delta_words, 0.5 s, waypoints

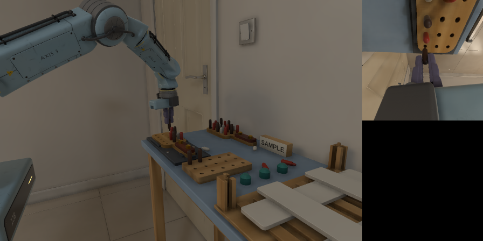R -52 203 882, 1 100 0, -77 0 -64, 10. Base. Camera 278, -1 23 97, 100 4 0

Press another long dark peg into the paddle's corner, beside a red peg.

R down 20 ccw 1 close 10 B500500500
